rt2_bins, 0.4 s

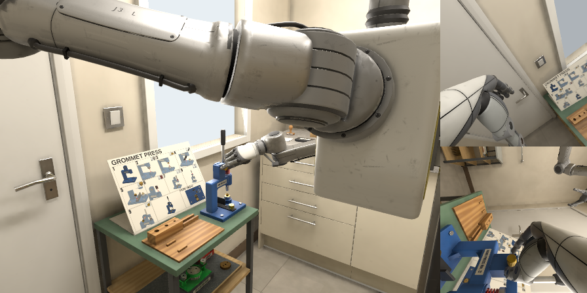R 625 -271 984, 79 20 -59, -4 96 26, 18, tips 15 26 134, 17 75 135, 7 47 78, -11 44 69. L 617 236 1448, 0 0 -100, -100 0 0, 104, tips 9 10 133, 25 -112 135, 6 -113 135, -11 -113 131. Camera -46 585 1342, 62 -75 -24, -77 -63 -1

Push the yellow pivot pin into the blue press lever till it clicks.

0 99 127 132 128 128 128 210 128 128 128 128 128 128 128 128 129 128 128 128 128 128 128 128 128 128 0 128 128 128 128 128 128 128 128 128 128 128 128
